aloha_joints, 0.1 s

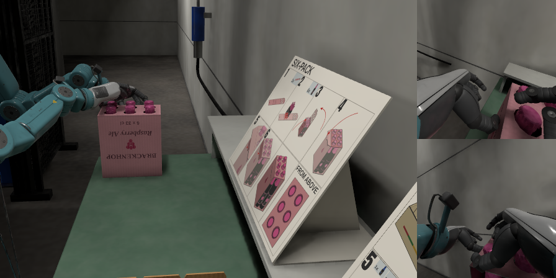R joints 47 11 -66 98 -13 -34 104, 511 154 229, 23 85 -48, 91 -1 42, 43, tips 17 8 120, 16 88 121, 6 44 74. L joints 18 15 -11 114 4 -62 81, 579 200 178, 55 -57 -61, -72 -70 0, 42, tips 13 -8 120, 15 -87 121, 6 -43 74. Torso joints 311. Base. Camera 637 -1151 540, 12 94 -33, 99 -13 2
[0.314, 0.269, -0.192, 1.985, 0.062, -1.079, 1.414, 0.43, 0.013, -0.008, 0.120, 0.015, -0.087, 0.121, 0.006, -0.043, 0.074, 0.820, 0.192, -1.160, 1.706, -0.230, -0.594, 1.824, 0.45, 0.017, 0.008, 0.120, 0.016, 0.088, 0.121, 0.006, 0.044, 0.074, 0.311, 0.000, 0.000, 0.000]

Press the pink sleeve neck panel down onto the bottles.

[0.314, 0.265, -0.194, 1.985, 0.057, -1.080, 1.417, 0.50, 0.018, -0.003, 0.119, 0.016, -0.087, 0.121, 0.007, -0.043, 0.075, 0.813, 0.188, -1.159, 1.698, -0.243, -0.590, 1.824, 0.48, 0.011, 0.005, 0.120, 0.016, 0.088, 0.121, 0.006, 0.044, 0.074, 0.311, 0.000, 0.000, 0.000]
